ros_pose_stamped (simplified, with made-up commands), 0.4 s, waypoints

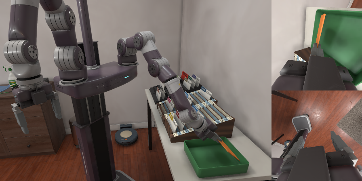R 215 -406 394, 0 0 -100, 0 -100 0, 94. L 617 211 117, 53 51 -68, -49 -48 -73, 2. Base. Camera 759 -556 671, -61 70 -37, 77 64 -5
right_pose: {position: {x: 0.2149, y: -0.4061, z: 0.3937}, orientation: {x: 1.000, y: 0.000, z: 0.001, w: 0.001}}
right_gripper: {position: 0.0940}
left_pose: {position: {x: 0.6173, y: 0.2108, z: 0.1175}, orientation: {x: -0.845, y: 0.356, z: -0.158, w: 0.366}}
left_gripper: {position: 0.0019}
base: {forward: 0.0000, left: 0.0000, turn_left: 0.000}

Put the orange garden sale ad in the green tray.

right_pose: {position: {x: 0.2153, y: -0.4060, z: 0.3936}, orientation: {x: 1.000, y: 0.000, z: 0.002, w: 0.002}}
left_pose: {position: {x: 0.6217, y: 0.2116, z: 0.0663}, orientation: {x: -0.844, y: 0.358, z: -0.160, w: 0.366}}
left_gripper: {position: 0.0000}
